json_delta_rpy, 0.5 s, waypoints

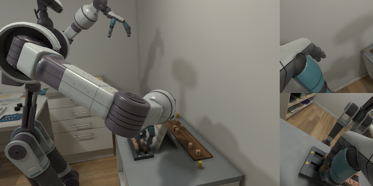R 492 -179 45, -1 1 -100, -100 5 1, 5, tips 22 39 153, 24 73 155, 9 56 78. L 480 462 584, 0 0 -100, -100 0 0, 119, tips 21 14 152, 30 -130 154, 6 -130 154. Base. Camera 278 -1092 619, 20 93 -30, 97 -22 -3

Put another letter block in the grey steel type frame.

{"right": {"position": {"x": 2.3, "y": 0.1, "z": -1.4}, "rotation": {"roll": 0.1, "pitch": -0.1, "yaw": 0.0}, "grip": 0.08, "thumb": {"thumb_x": -0.1, "thumb_y": -4.4, "thumb_z": 0.2}, "index": {"index_x": -1.1, "index_y": 4.6, "index_z": 0.2}, "middle": {"middle_x": 0.0, "middle_y": 0.0, "middle_z": -0.2}}, "left": {"position": {"x": -0.1, "y": 0.0, "z": 0.1}}, "base": {"forward": -0.1, "left": -0.2, "turn_left": 0.0}}
